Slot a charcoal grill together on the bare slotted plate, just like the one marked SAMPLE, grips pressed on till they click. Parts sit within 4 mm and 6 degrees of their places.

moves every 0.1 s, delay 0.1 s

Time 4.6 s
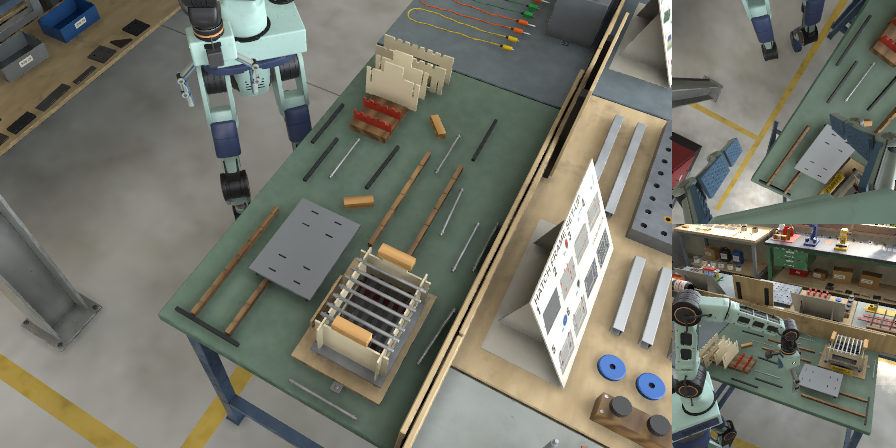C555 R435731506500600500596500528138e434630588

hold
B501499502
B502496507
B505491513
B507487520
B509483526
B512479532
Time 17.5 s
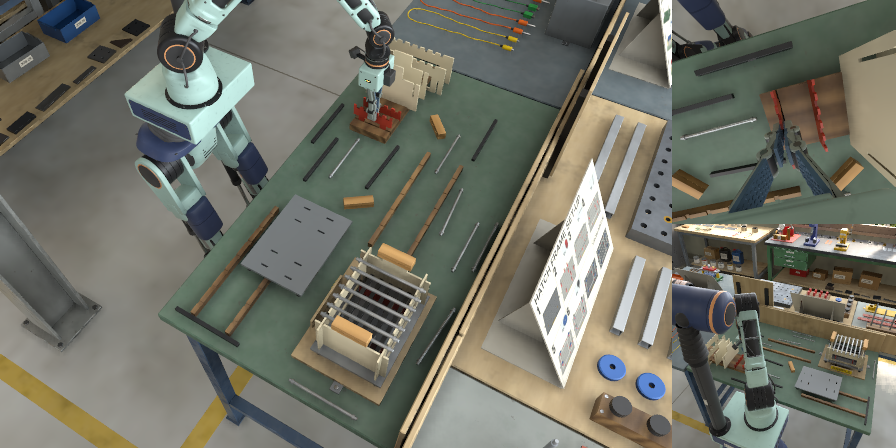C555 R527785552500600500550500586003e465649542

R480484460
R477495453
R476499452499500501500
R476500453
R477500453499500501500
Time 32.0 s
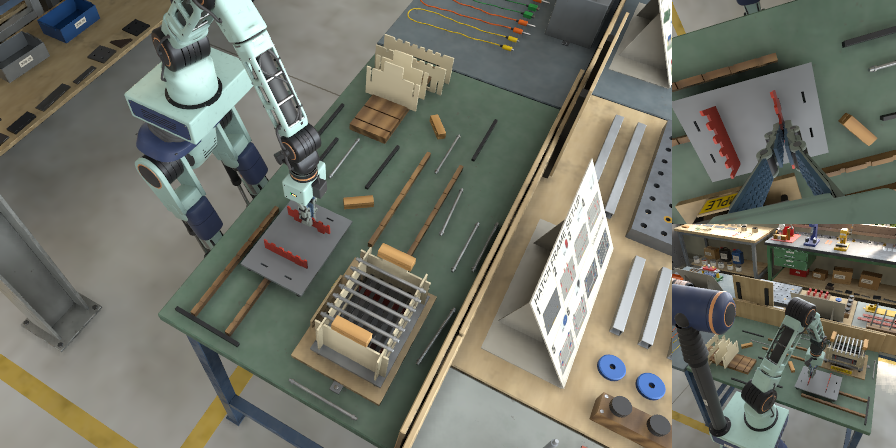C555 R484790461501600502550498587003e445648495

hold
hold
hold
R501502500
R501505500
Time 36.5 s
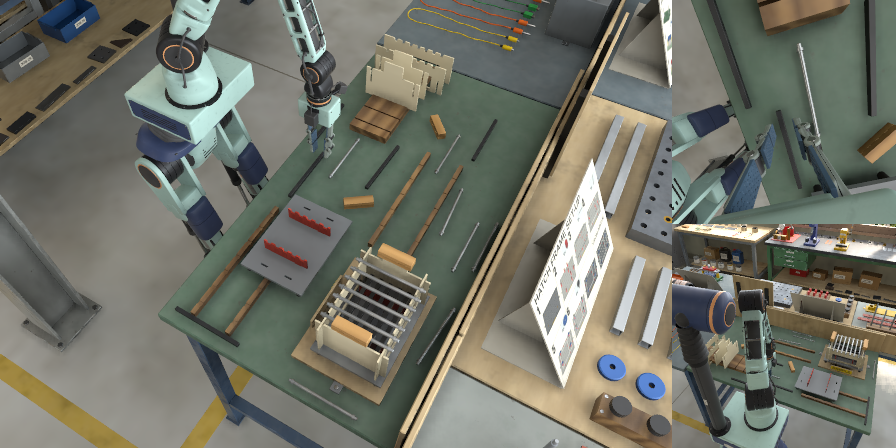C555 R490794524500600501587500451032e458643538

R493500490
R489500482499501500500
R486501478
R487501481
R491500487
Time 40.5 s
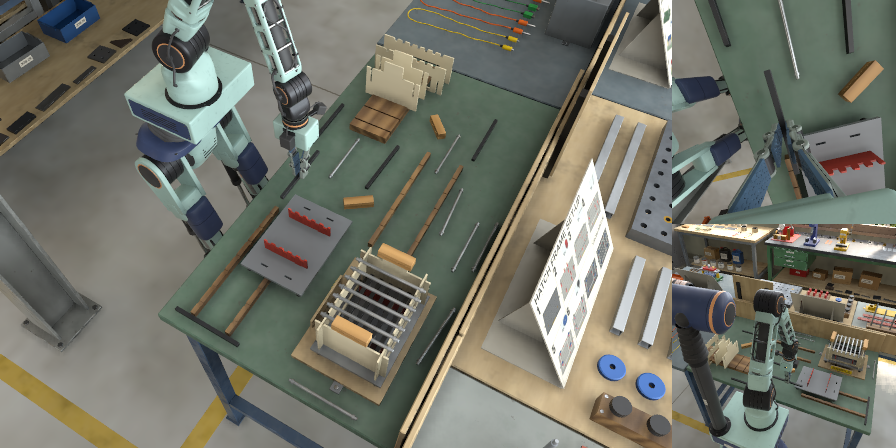C555 R476785492500600501587500450009e445638521

R489488453e491500483
R488488453
R488488453
R489489454
R490494456
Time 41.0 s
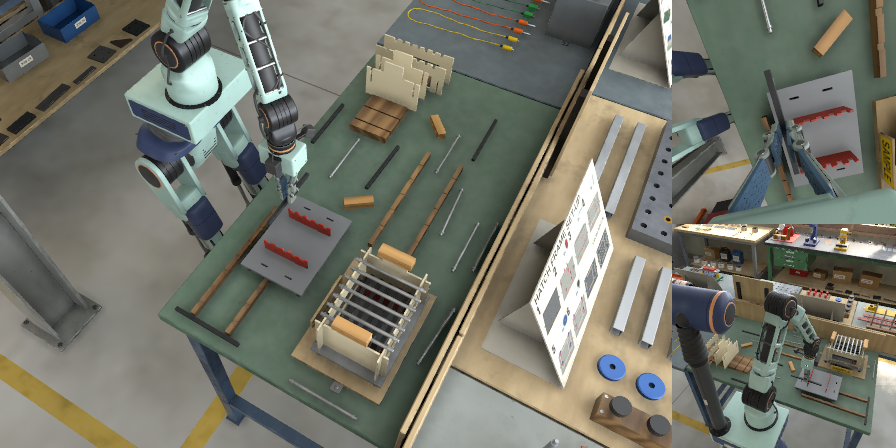C555 R470779467500600501587500450009e441639511

R491499460
R494507475
R498512490
R500509498
R500503500
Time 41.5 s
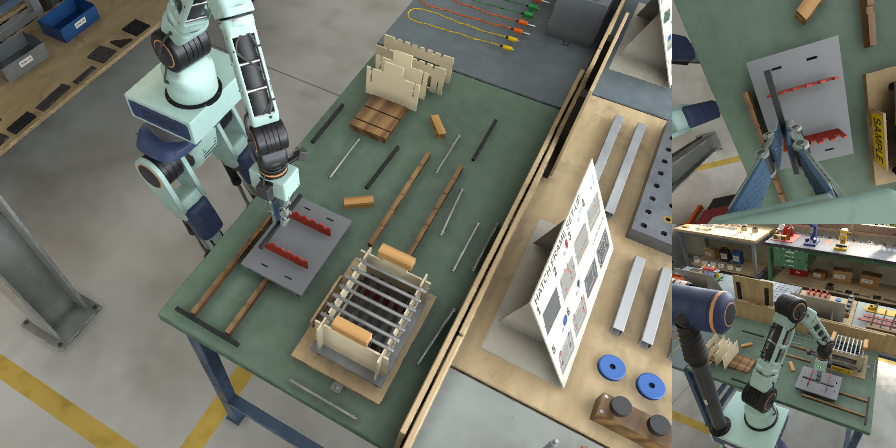C555 R467782455500600501587500450009e443643503

hold
hold
R500503501499500500500
R499507501
R499510501
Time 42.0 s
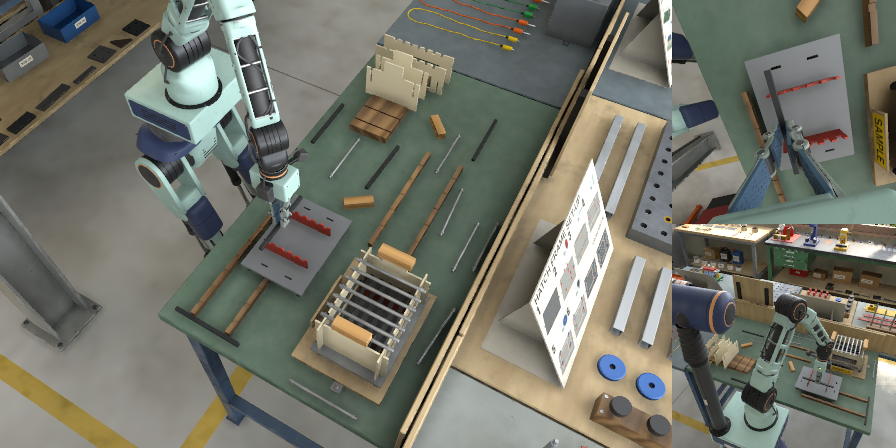C555 R467784455500600500587500450009e444643503

R499510500
R499510500
R500508500500500500510
R500504500500500500504
hold
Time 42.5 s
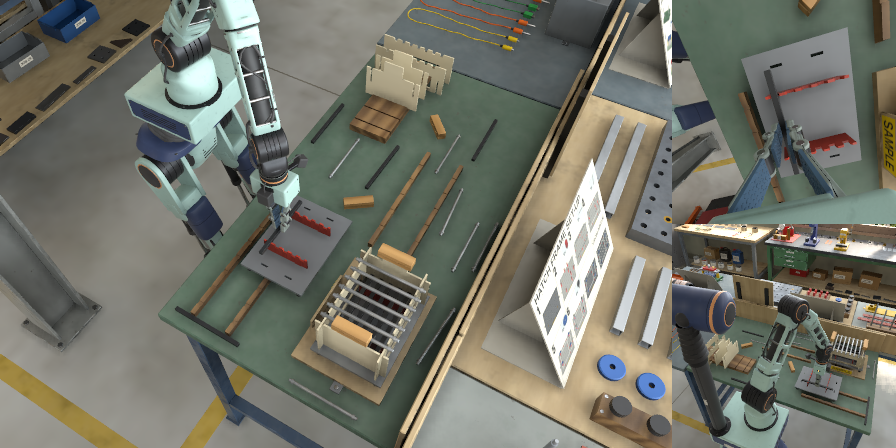C555 R467788455500600500587500450014e446645500

R500501500
R500499500
R500491500
R502481502
R511472510
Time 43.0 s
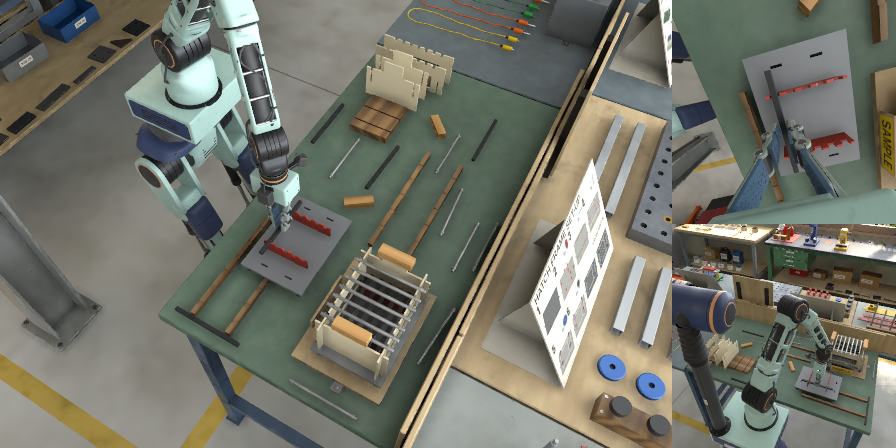C555 R467784456500600500587500450013e444643503

R521471520500500500519
R532483530
R538499535500501500500
R541508537
R542509537500501500500
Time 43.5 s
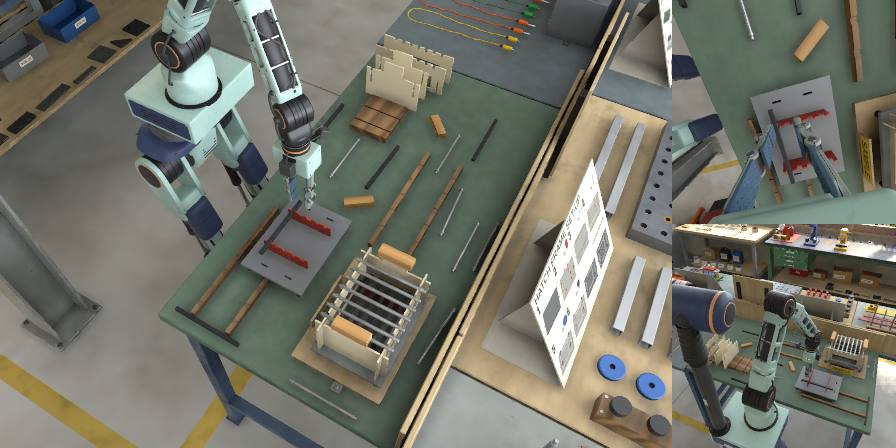C555 R484778471500600499586499449032e447640515

R541508537
R541509538
R541508537501501500500
R540508537
R541508538
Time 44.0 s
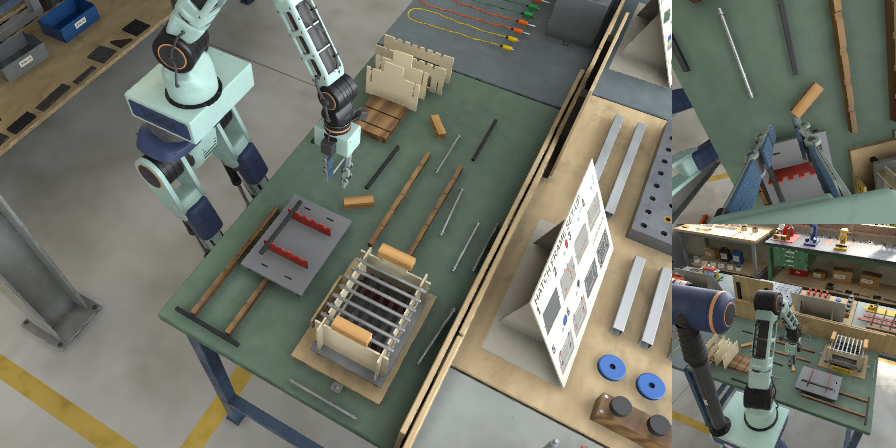C555 R506783492499600500585501448032e460646524

R541509538
R541508538500501499500
R540509537
R539511535
R536515532
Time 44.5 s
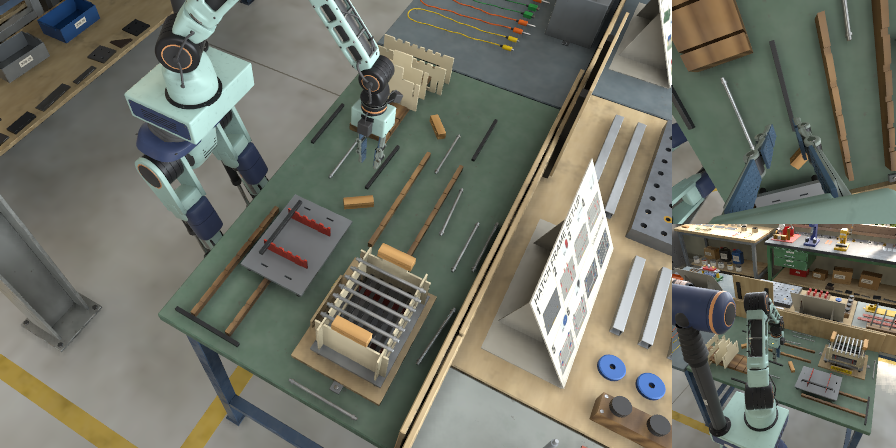C555 R527788512499600500585500447032e471654535

R523518521
R510519509
R502512501
hold
hold
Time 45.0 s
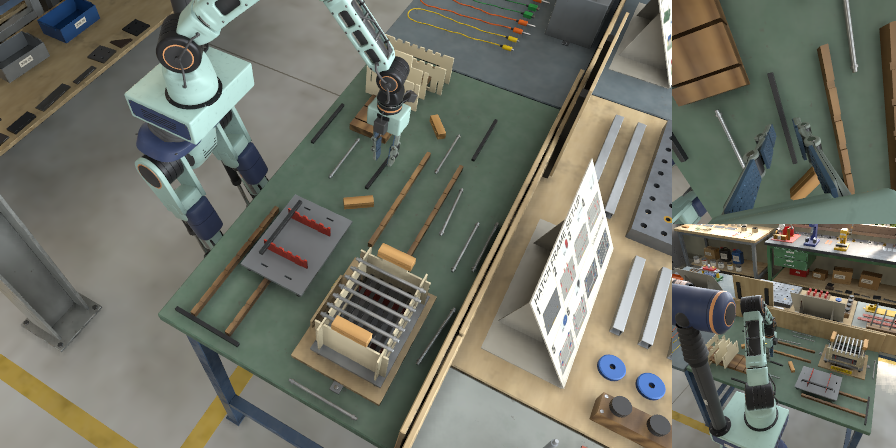C555 R534795518500600500585500447032e477661537

hold
R500508499500501500500
R499516499
R499518500
R500514500500500499500
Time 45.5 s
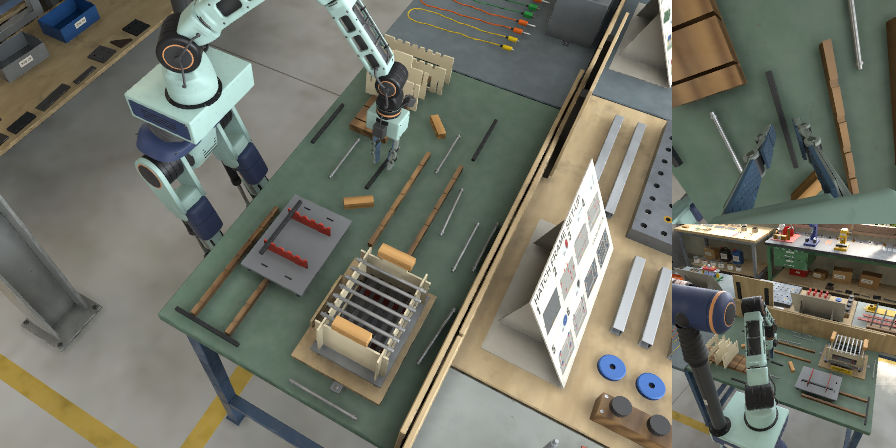C555 R534800517500600500584500446032e479664537

R500507500
R500502500
hold
R500500500500500500468
hold
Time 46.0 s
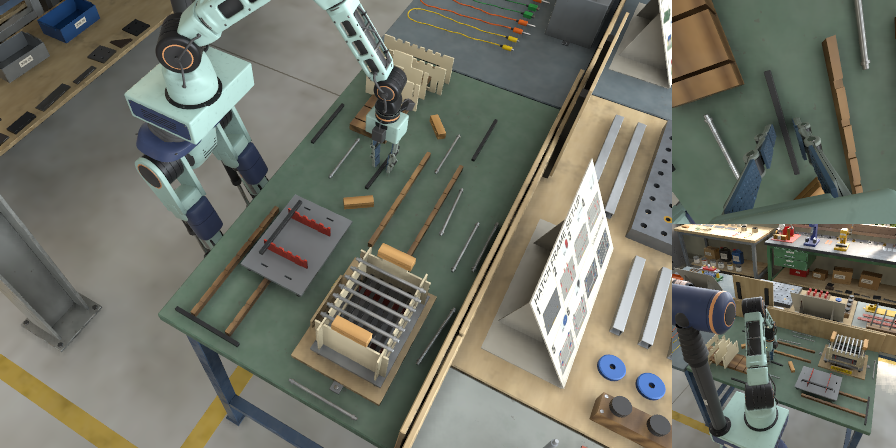C555 R534802517501600500584500446031e480664536

hold
hold
hold
hold
R500498500
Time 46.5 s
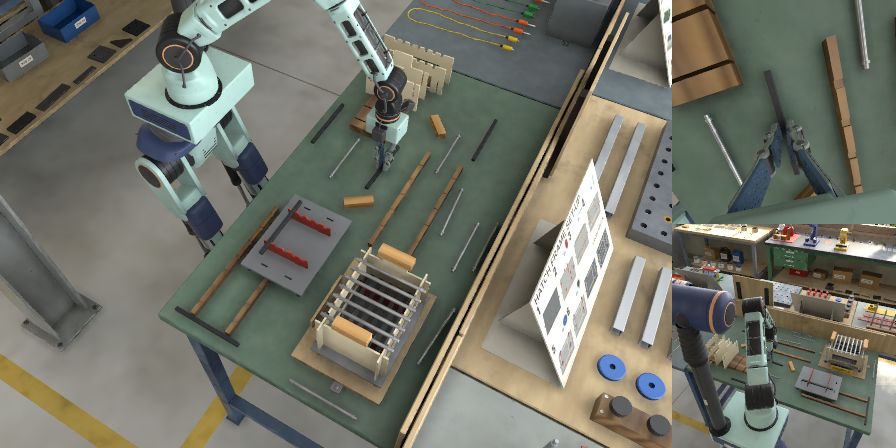C555 R534802517500600500584500446009e480665536

R500491499
R499480498
R493466493e481478495
R485458486e474471492
R475463474
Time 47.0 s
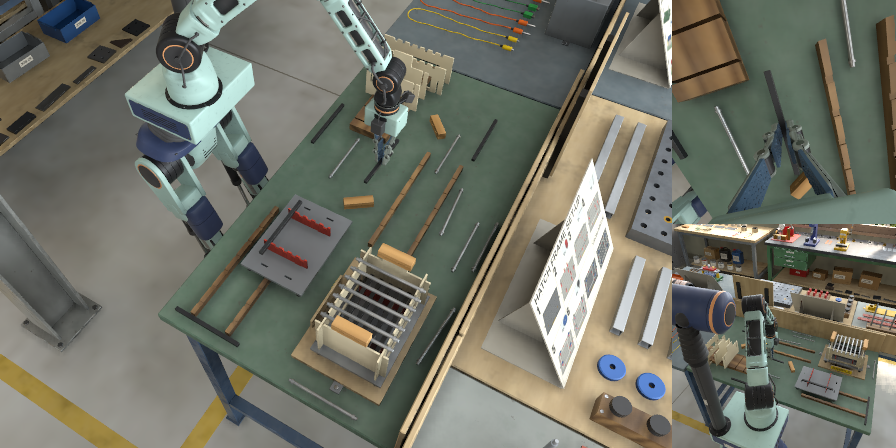C555 R531789514501600500584499447009e472656535

R467475466
R463486462501499501500
R462492461
R461495459500499501500
R461495459
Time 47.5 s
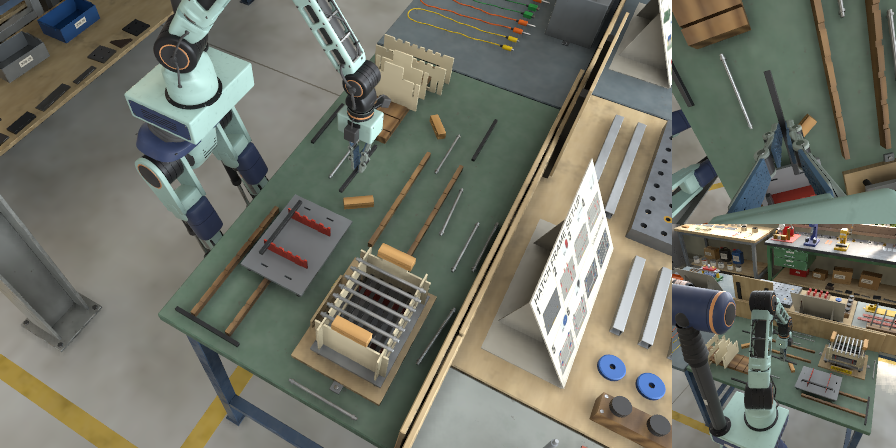C555 R511781494501600501585500448009e460646525

R461495460
R461495460499499501500
R461495459
R461495460
R461494459
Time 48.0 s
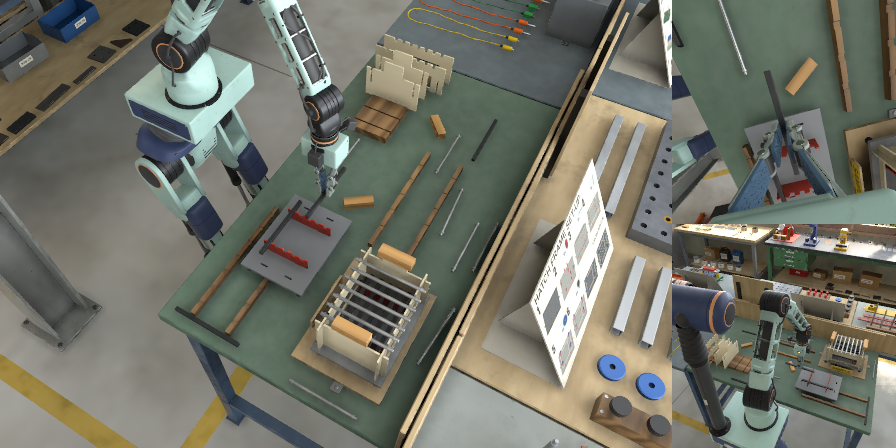C555 R490778472500600500586500449009e451642515

R461495460500499501500
R462498461
R465502464
R477510477
R490516490
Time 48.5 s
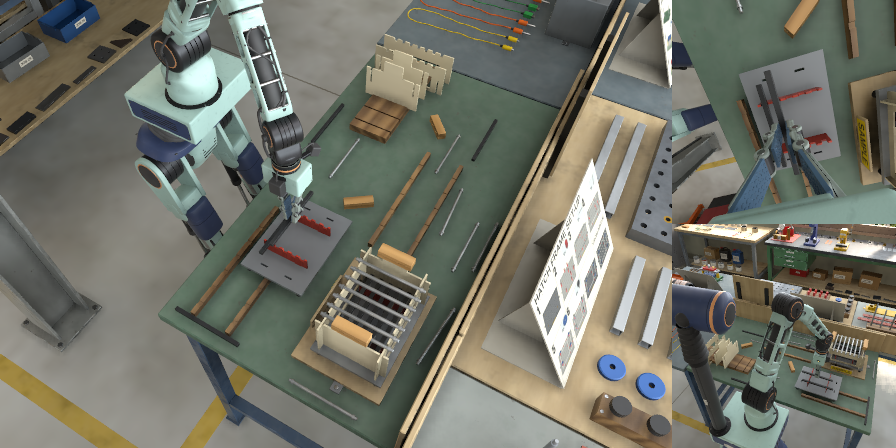C555 R472779453500600501586500449009e445643504

R498512497
hold
hold
hold
hold
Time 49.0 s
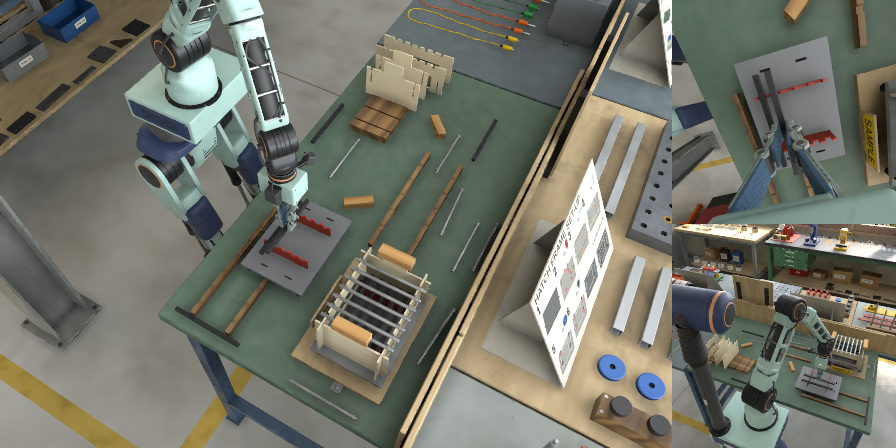C555 R472782452500600500586500449009e446645503

R501504500500500499500
R501508500
R501510500501500499500
R500510500
R500509500
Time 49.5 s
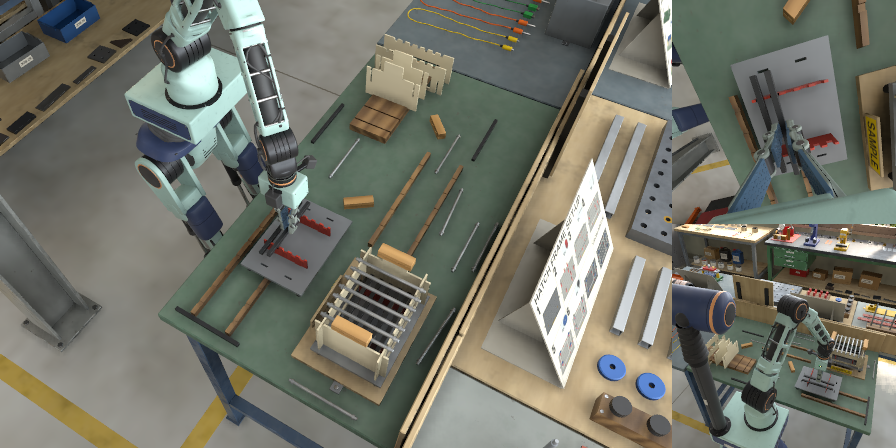C555 R472786452501600501586500450009e447647500

R500508501500500500510
R500505500500500500504
R500502500
hold
R500498500
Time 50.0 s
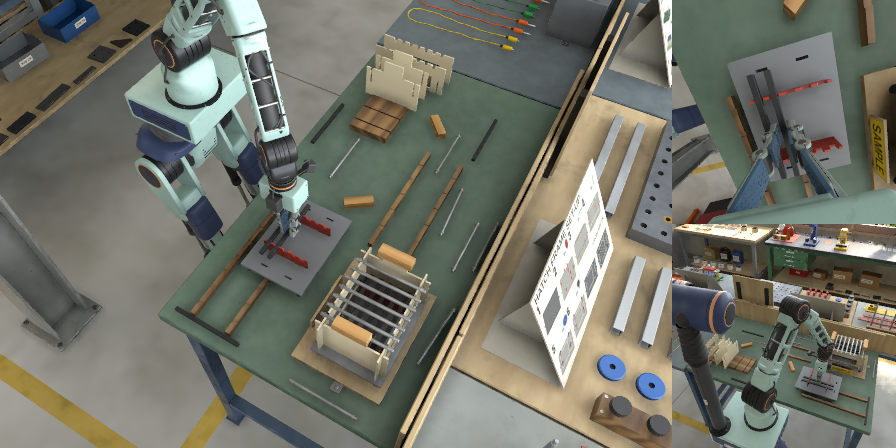C555 R472788452501600501586500450013e448648499

R500491500
R500482502
R502472512
R506468523500500500519
R510480537
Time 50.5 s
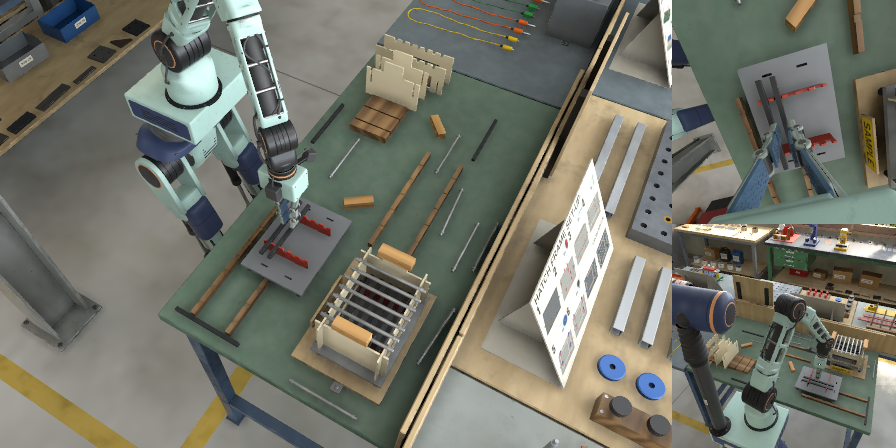C555 R473777457501600500586499450013e444641507

R512497548
R513507553
R514507554
R513506553
R513506552500499500500
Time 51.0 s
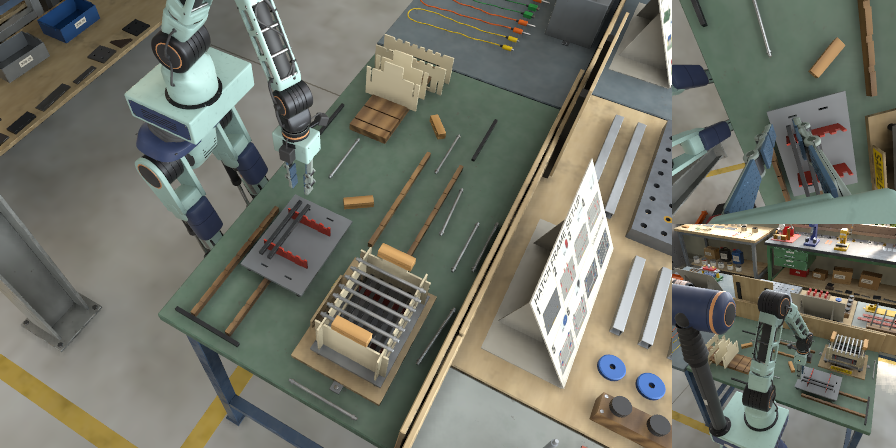C555 R480779485501600500586499450032e443637521

R513507552
R512507553
R512506552
R512506554
R511507553
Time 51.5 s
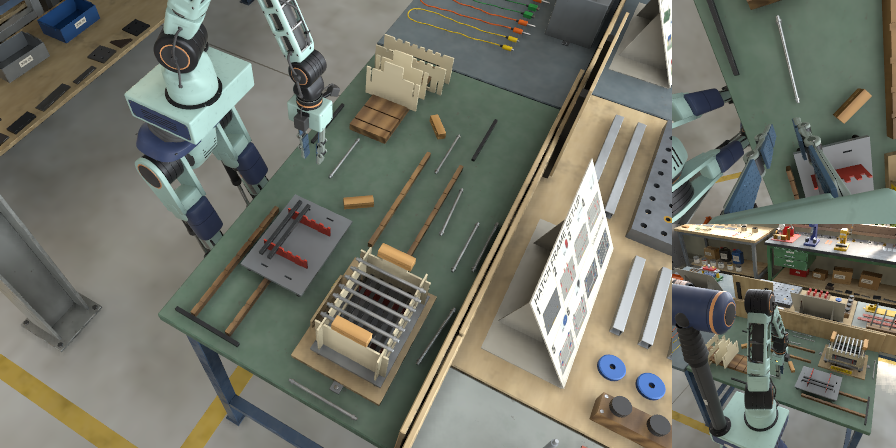C555 R486782513501600499587499450032e446636533

R511507553
R511506553
R510506554
R509506554
R509507552
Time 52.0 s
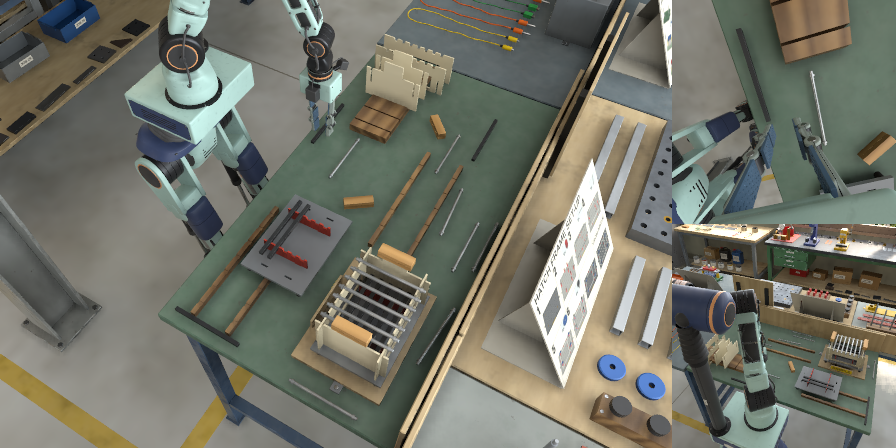C555 R492786542501600499587499450032e449639548

R508509551
R506513544
R504516528
R501518511
R501512501501500500500
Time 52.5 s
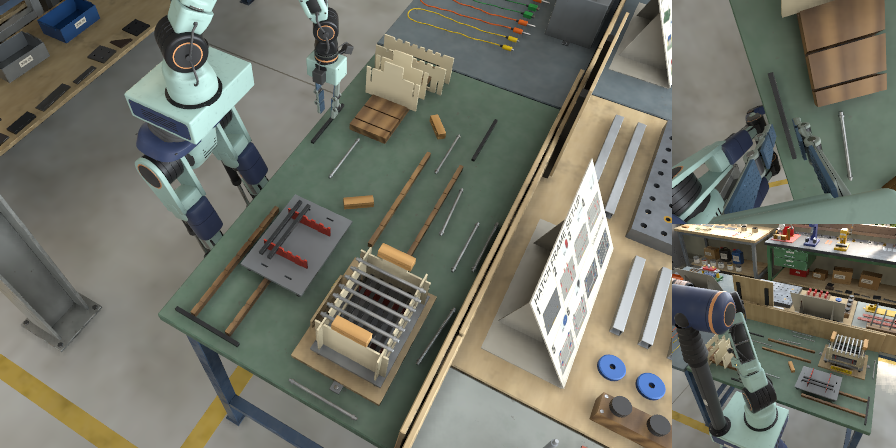C555 R494793561500600500587499450032e455644559

hold
hold
hold
R499508499500500501500
R499516499
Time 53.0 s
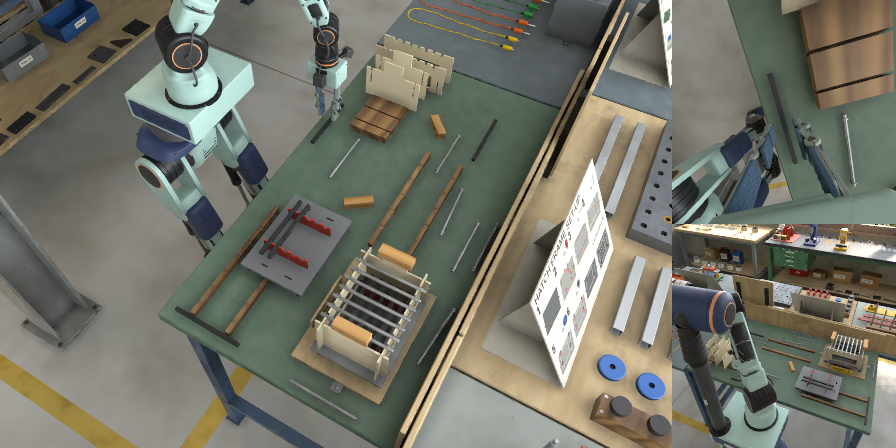C555 R494795561500600500587500450032e458646559

R500518499
R500515499
R499509499
R500503500
hold
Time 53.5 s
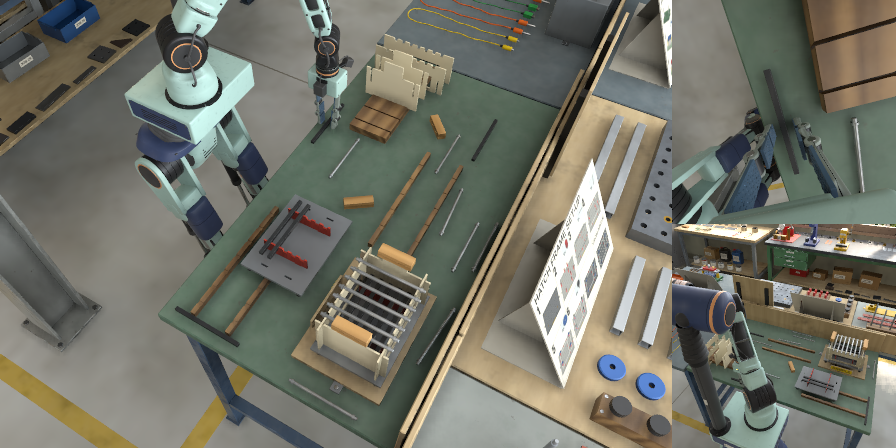C555 R494802560499600500587501450032e463650559

R500500501500500500468
R500500500
hold
hold
hold
